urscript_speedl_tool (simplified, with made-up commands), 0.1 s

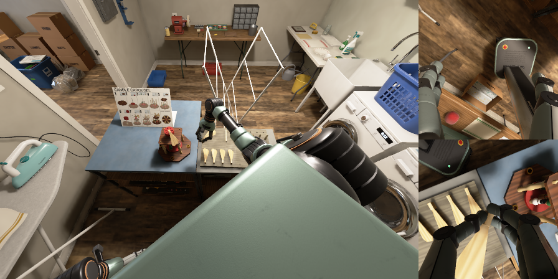R -40 685 477, -27 94 -22, -91 -18 37, 0, tips 0 -10 145, 12 6 146, -12 9 147. L -309 673 -91, -4 100 -2, 81 4 59, 126, tips 0 75 145, 12 -74 147, -12 -74 147. Base. Camera 1684, 0 82 57, 100 0 0

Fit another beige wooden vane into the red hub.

right: speedl(in_tool([0.058, 0.204, -0.031, -0.34, -0.20, 0.66]), a=5)
right: rq_move(255)
right: set_thumb([0.000, 0.000, 0.000])
right: set_index([0.000, 0.000, 0.000])
right: set_middle([0.000, 0.000, 0.000])
left: speedl(in_tool([0.000, 0.000, 0.000, 0.00, 0.00, 0.00]), a=5)
left: rq_move(0)
left: set_thumb([0.000, 0.000, 0.000])
left: set_index([0.000, 0.000, 0.000])
left: set_middle([0.000, 0.000, 0.000])
set_base([0.000, 0.000, 0.00])
